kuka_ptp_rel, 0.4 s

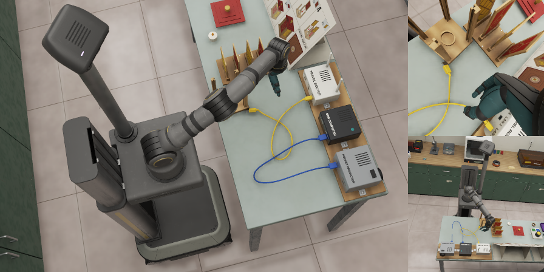R joints -4 56 38 62 140 -77 130, 525 158 107, 1 -71 -70, 0 70 -71, 14, tips 13 19 104, 13 55 105, 5 36 62. Torso joints 584. Base. Camera 193 -569 1705, 1 37 -93, 97 -24 -8

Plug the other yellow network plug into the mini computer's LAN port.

PTP_REL {A1 10.25, A2 2.96, A3 7.62, A4 3.25, A5 7.00, A6 0.28, A7 12.22}
GRIP(9.6)
SET_thumb({thumb_x 0.0, thumb_y -1.3, thumb_z 1.4})
SET_index({index_x -1.0, index_y 8.5, index_z 2.7})
SET_middle({middle_x 0.0, middle_y 1.0, middle_z 0.8})
SET_torso({t1 -0.9})
